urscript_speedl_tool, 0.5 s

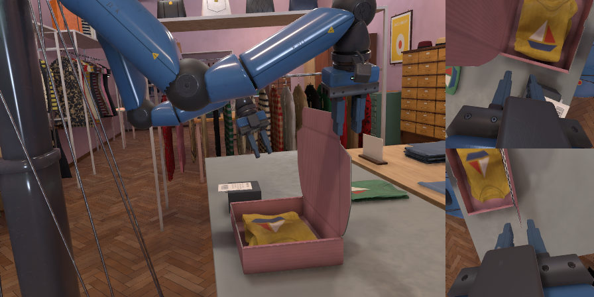R 248 105 692, 4 97 25, 100 -6 5, 27. L 112 221 1046, 28 89 -35, -96 24 -16, 30. Base. Camera 430, -1 19 98, 100 7 0

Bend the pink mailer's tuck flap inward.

speedl(in_tool([0.068, 0.000, 0.021, 0.04, 0.00, -0.01]), a=5) # right
rq_move(189) # right
speedl(in_tool([0.000, 0.000, 0.000, 0.00, 0.00, 0.00]), a=5) # left
rq_move(175) # left
set_base([0.000, 0.000, 0.000])
